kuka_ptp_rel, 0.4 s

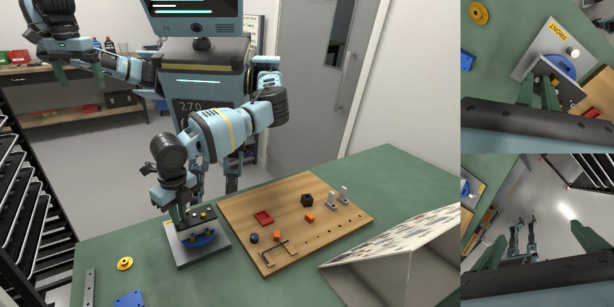R joints 138 47 -84 98 117 -115 58, 410 -257 410, 0 0 -100, 0 -100 0, 110. L joints 110 11 -103 61 -80 82 111, 584 70 115, 0 0 -100, -87 49 0, 14. Torso joints 481. Base. Camera 1008 296 603, -83 -16 -53, -19 98 0

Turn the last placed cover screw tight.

L: PTP_REL {A1 -0.02, A2 -0.43, A3 -0.05, A4 -0.71, A5 0.20, A6 0.52, A7 -0.08}
L: GRIP(0.3)
